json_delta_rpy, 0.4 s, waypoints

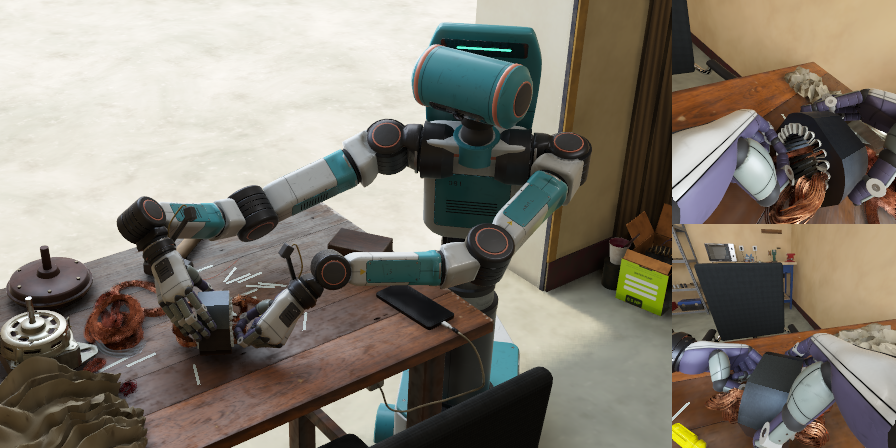R 615 -461 84, -14 59 -79, 97 24 0, 93, tips 14 -14 121, 22 104 119, 4 108 121, -13 109 117, -28 98 101. L 609 -419 39, -11 -87 -48, -96 -3 27, 0, tips 17 -43 103, 20 -55 103, 7 -32 71, -8 -28 65, -17 -31 57. Camera 2106 51 1145, -86 -16 -49, -18 98 0

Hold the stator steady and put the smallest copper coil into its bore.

{"right": {"position": {"x": 2.6, "y": 4.2, "z": -3.8}, "rotation": {"roll": 0.1, "pitch": 0.4, "yaw": -0.7}, "grip": 0.96, "thumb": {"thumb_x": 6.8, "thumb_y": 34.1, "thumb_z": 1.0}, "index": {"index_x": -2.3, "index_y": -16.0, "index_z": 4.0}, "middle": {"middle_x": 0.2, "middle_y": -8.9, "middle_z": 2.0}, "ring": {"ring_x": 0.8, "ring_y": -8.2, "ring_z": 2.6}, "little": {"little_x": 0.0, "little_y": 0.0, "little_z": 0.1}}, "left": {"position": {"x": -0.2, "y": -2.1, "z": -0.7}, "rotation": {"roll": 0.2, "pitch": -0.1, "yaw": 0.2}, "grip": 0.08, "thumb": {"thumb_x": 0.1, "thumb_y": 15.2, "thumb_z": 2.4}, "index": {"index_x": -1.4, "index_y": -11.1, "index_z": 1.7}, "middle": {"middle_x": -1.0, "middle_y": -3.1, "middle_z": 15.3}, "ring": {"ring_x": 0.0, "ring_y": -1.0, "ring_z": 9.0}, "little": {"little_x": -0.1, "little_y": -0.9, "little_z": 9.4}}}
